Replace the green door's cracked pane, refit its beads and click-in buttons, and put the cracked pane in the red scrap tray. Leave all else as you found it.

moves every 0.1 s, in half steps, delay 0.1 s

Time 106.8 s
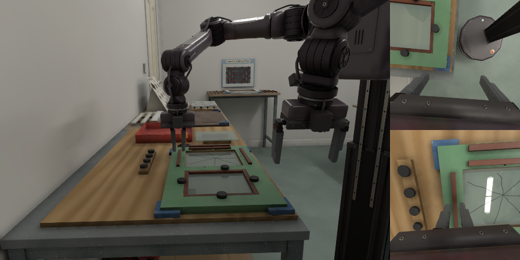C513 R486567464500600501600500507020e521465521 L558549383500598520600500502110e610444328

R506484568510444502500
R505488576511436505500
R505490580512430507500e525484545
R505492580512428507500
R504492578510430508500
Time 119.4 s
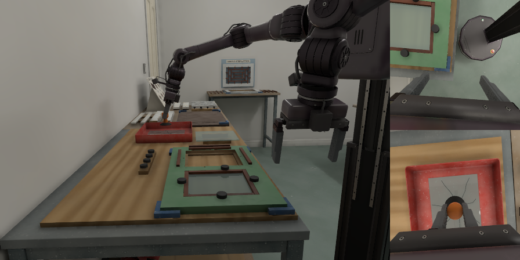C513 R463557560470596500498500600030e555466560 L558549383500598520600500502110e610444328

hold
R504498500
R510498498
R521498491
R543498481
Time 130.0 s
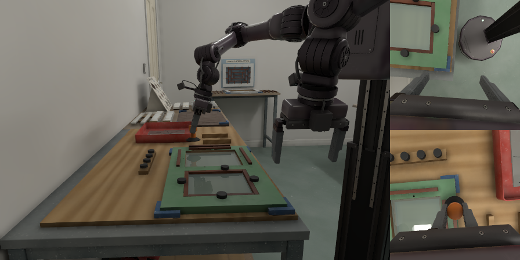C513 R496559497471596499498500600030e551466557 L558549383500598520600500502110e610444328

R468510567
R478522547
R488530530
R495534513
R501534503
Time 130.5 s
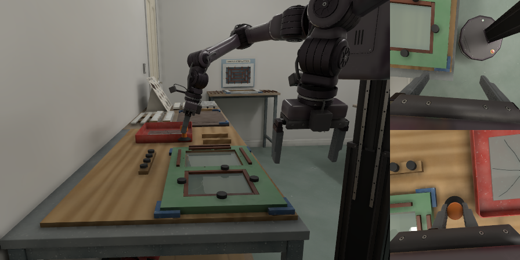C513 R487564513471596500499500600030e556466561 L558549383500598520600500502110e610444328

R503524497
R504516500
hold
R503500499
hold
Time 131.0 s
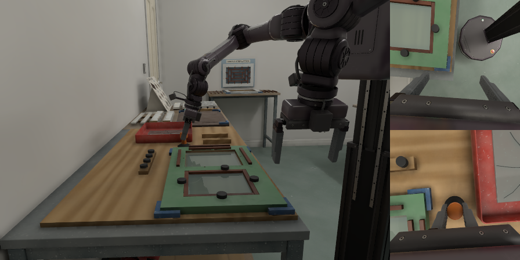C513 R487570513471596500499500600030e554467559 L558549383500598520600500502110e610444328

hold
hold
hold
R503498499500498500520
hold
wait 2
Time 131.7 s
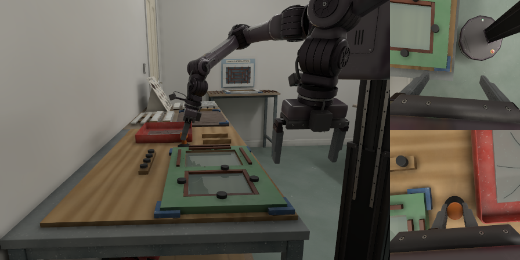C513 R487570513471596500498499600030e554467559 L558549383500598520600500502110e610444328

hold
hold
hold
hold
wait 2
R503492499
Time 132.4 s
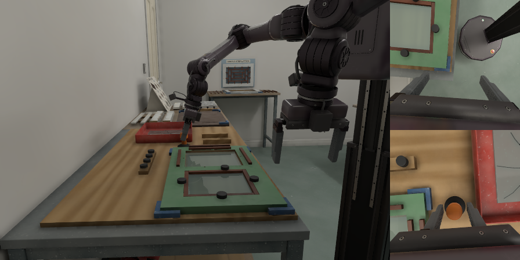C513 R487570513471596500498500600050e554467559 L558549383500598520600500502110e610444328

R503480499
R503468499
R503456499500502500500
R501454492500508500500
R503464482499518497500
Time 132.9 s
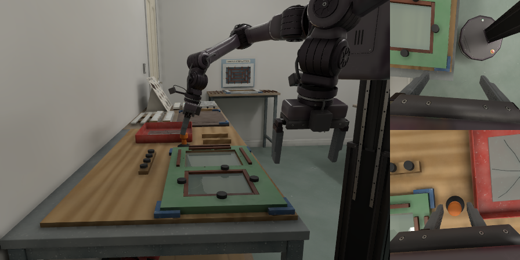C513 R487563513471596500499500600050e556466561 L558549383500598520600500502110e610444328

R500478468499530493470
R500494452499544491500
R501506442498556490500e415486439
R501512435496564490500
R500512433496566490500
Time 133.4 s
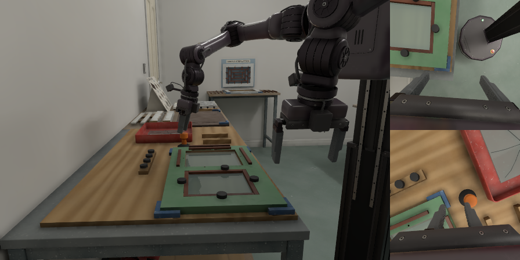C513 R486561501479598508537500593033e544464552 L558549383500598520600500502110e610444328

R505516431494568489500
R503514430491568490500
R501512429490568492500
R502512427490566494500e460512435
R500514426489566495500e466512440
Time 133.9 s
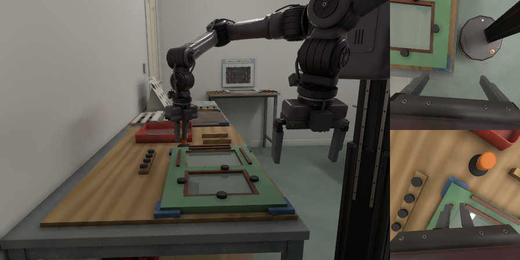C513 R486565482495599509585500552020e528465534 L558549383500598520600500502110e610444328

R498512432488562497500e475512451
R501510442490554498500e482516460
R501506455492542499500
R501506472494526500500
R499502487496514500500
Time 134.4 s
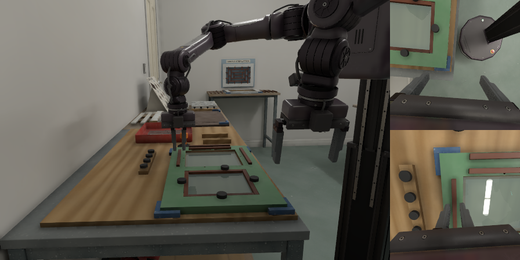C513 R486568466500600501600500506020e522469523 L558549383500598520600500502110e610444328

R502498494
hold
hold
hold
R502504494
R503510488
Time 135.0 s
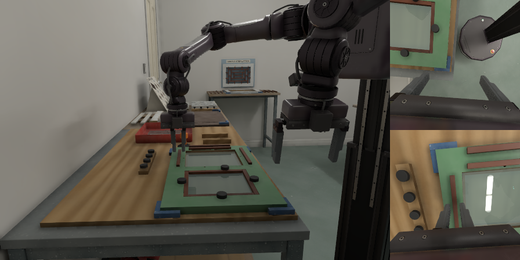C513 R486569465500600500600500502020e522469522 L558549383500598520600500502110e610444328

R504514486
R503516488
R501514492
R502512496
hold
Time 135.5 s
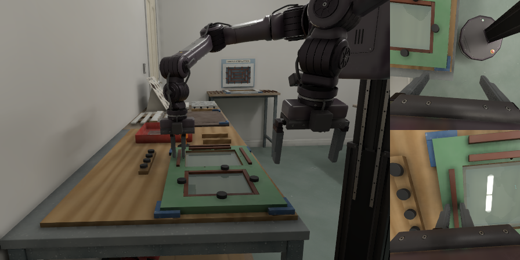C513 R485573462500600500600500502020e521471519 L558549383500598520600500502110e610444328

hold
R504498502500500500480
hold
hold
hold
hold
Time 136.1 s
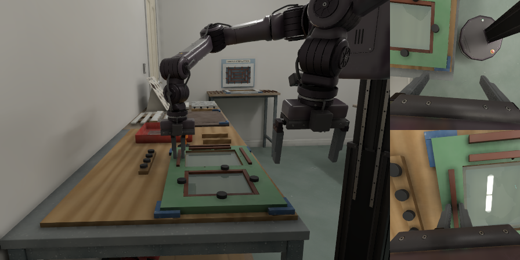C513 R486574462500600500600500502011e521472519 L558549383500598520600500502110e610444328

hold
hold
R507492499
R517488496
R533486494
R547490491
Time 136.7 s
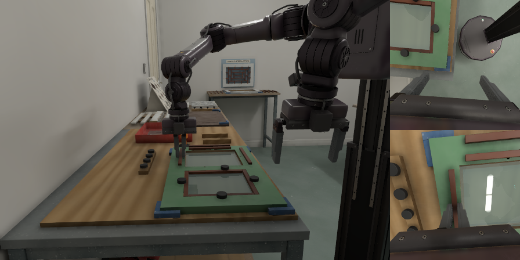C513 R488572462501600500600499502010e521471520 L558549383500598520600500502110e610444328

R547494491
R538498492
R522500494
R510500498
hold
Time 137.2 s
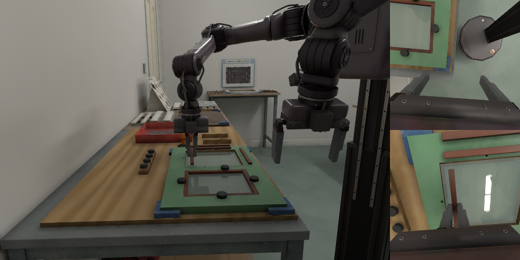C513 R497571460500600500600500502010e522472522 L558549383500598520600500502110e610444328

hold
R501502507497500501500
R502506512493500501500
R503508514491500501500
R503508514494500500500
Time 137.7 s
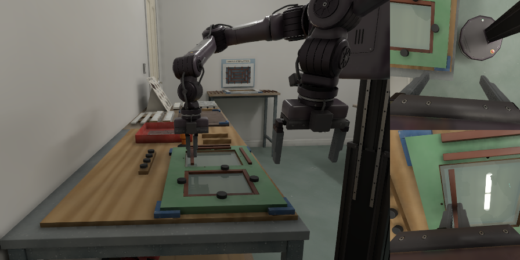C513 R497573461500600497600500502010e523472525 L558549383500598520600500502110e610444328

R501508509500500500500
R501508503504500500500
R503506499506500500500
R503506499508500501510
hold
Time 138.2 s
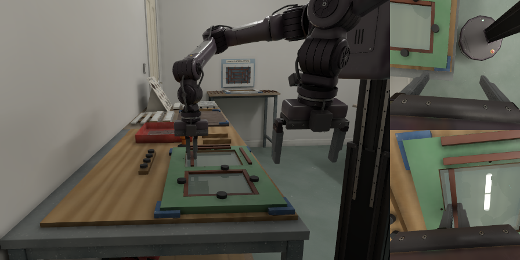C513 R497575463500600498600500502010e523473525 L558549383500598520600500502110e610444328

hold
hold
hold
hold
hold
R503492499
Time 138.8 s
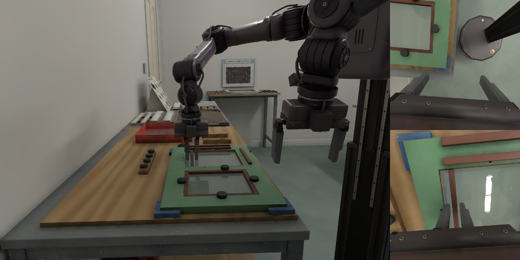C513 R497576463500600500600500502020e523473524 L558549383500598520600500502110e610444328

R503486499
R502484501
R504484502
R511488500
R518496499
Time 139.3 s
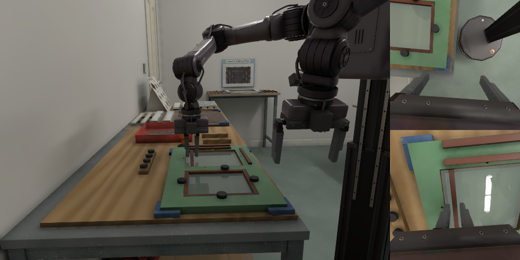C513 R497572463500600500600500502020e523472525 L558549383500598520600500502110e610444328

R526498500e498494499
R532498500
R530498500
R523500501
R513506501
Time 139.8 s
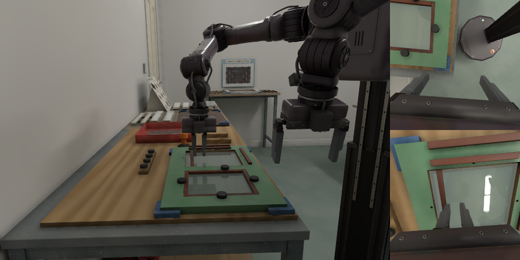C513 R503572463500600500600500502020e524471526 L558549383500598520600500502110e610445328

R504510500
R502512501
R502512501
R496508500
R489502500
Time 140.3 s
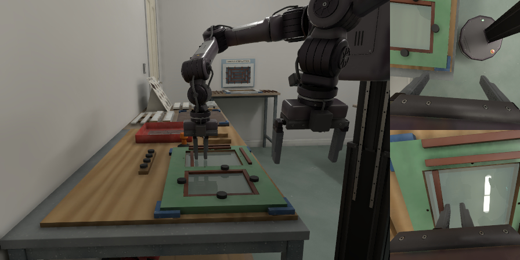C513 R504575463500600500600500502020e524472526 L558549383500598520600500502110e610445328

R485498500
R483496499
R483498499
R485498500
R494498500
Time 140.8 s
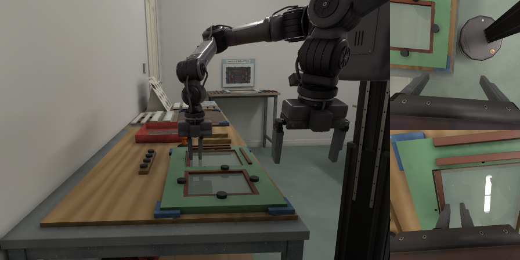C513 R500575463500600500600500502020e523472525 L558549383500598520600500502110e610445328

hold
R511498500
R520496500
R523490501
R525482502
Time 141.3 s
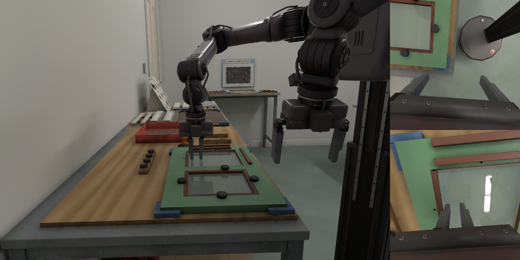C513 R501575463500600500600500502020e523473525 L558549383500598520600500502110e610445328

R530472502
R538468503
R558474502
R580484505
R596494508e509500515
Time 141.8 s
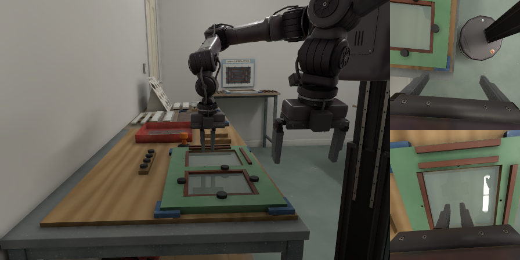C513 R512568463500600500600500502020e525471530 L558549383500598520600500502110e610445328

R606498510e508502512
R605500509e504504506
R595502507
R568502504
R542500503
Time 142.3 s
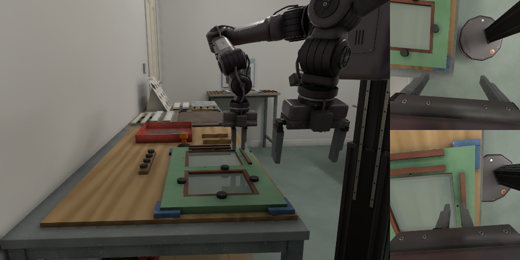C513 R539568466500600500600500502020e527472533 L558549383500598520600500502110e610444328

R521498502
hold
hold
hold
R502506494
R502512490
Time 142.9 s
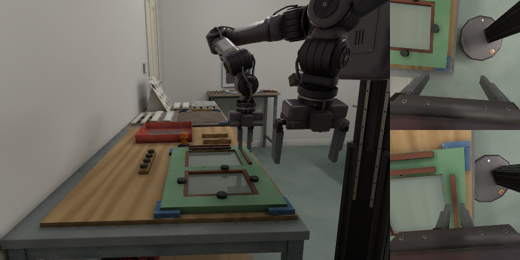C513 R542568466500600500600500502020e527473533 L558549383500598520600500502110e610444328

R502514490
R502516490
R503516493
R501512498
R502506501
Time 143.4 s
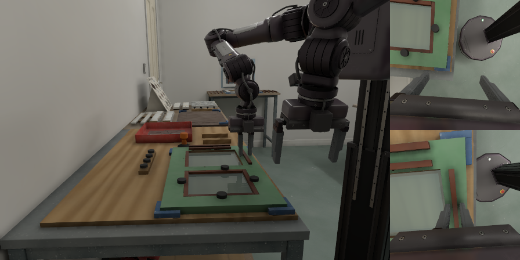C513 R542573463500600500600500502020e526475529 L558549383500598520600500502110e610444328

hold
hold
R502500501500500500480
hold
hold
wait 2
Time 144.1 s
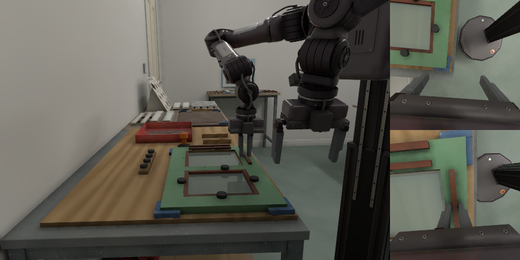C513 R542574463500600500600500502016e526475529 L558549383500598520600500502110e610444328

hold
R501496498
R496492498
R488488497
R471488492
